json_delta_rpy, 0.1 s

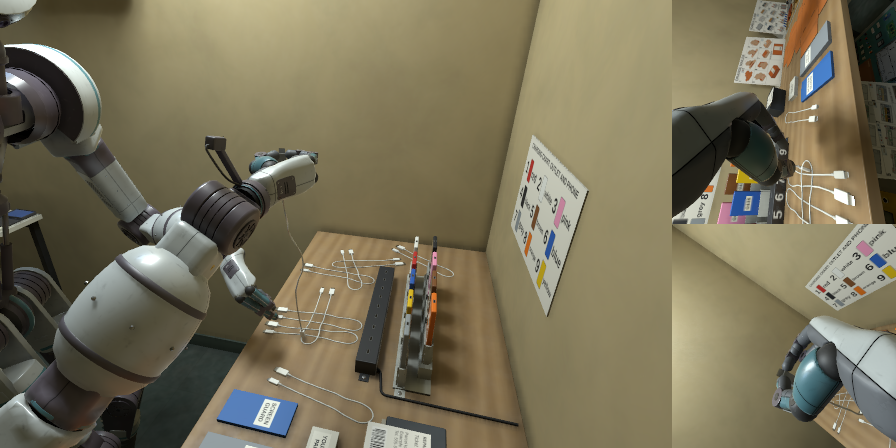R 581 -51 505, -16 99 0, 99 16 -1, 2, tips 26 41 134, 27 72 135, 9 56 78. L 535 -11 102, 64 2 -76, -23 96 -16, 10, tips 22 -37 153, 24 -79 155, 8 -54 93. Base. Camera 611 -797 718, 9 89 -44, 100 -10 2

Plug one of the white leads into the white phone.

{"right": {"grip": 0.00}, "left": {"position": {"x": 5.3, "y": 3.9, "z": -5.5}, "rotation": {"roll": 0.8, "pitch": -1.2, "yaw": 0.5}}}
